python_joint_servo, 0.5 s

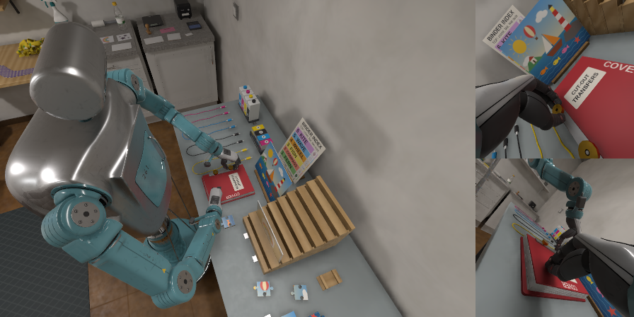R joints 41 27 -96 84 12 8 28, 321 55 36, 12 50 -86, 19 84 51, 0, tips 15 48 122, 24 52 126, 7 52 126. L joints 10 37 -46 109 0 -66 58, 391 200 48, 1 1 -100, -100 -5 -1, 18, tips 15 -32 124, 23 -64 125, 6 -66 124. Torso joints 475. Base. Camera 362 -462 1020, 6 59 -80, 100 -8 1
right.servo_j([0.709, 0.465, -1.672, 1.462, 0.214, 0.134, 0.490])
right.gripper.move(0.000)
right.move_thumb(0.015, 0.048, 0.122)
right.move_index(0.024, 0.052, 0.126)
right.move_middle(0.007, 0.052, 0.126)
left.servo_j([0.178, 0.638, -0.797, 1.909, -0.002, -1.150, 1.012])
left.gripper.move(0.018)
left.move_thumb(0.015, -0.032, 0.124)
left.move_index(0.023, -0.064, 0.125)
left.move_middle(0.006, -0.066, 0.124)
torso.move(0.475)
base.move(0.000, 0.000, 0.000)

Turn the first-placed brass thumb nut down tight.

right.servo_j([0.707, 0.457, -1.680, 1.442, 0.215, 0.135, 0.492])
right.move_thumb(0.016, 0.047, 0.122)
right.move_index(0.023, 0.048, 0.124)
right.move_middle(0.006, 0.047, 0.124)
left.servo_j([0.619, 0.919, -1.248, 1.732, 0.970, -0.553, -0.085])
left.gripper.move(0.003)
left.move_thumb(0.016, -0.046, 0.120)
left.move_index(0.022, -0.057, 0.123)
left.move_middle(0.006, -0.059, 0.122)
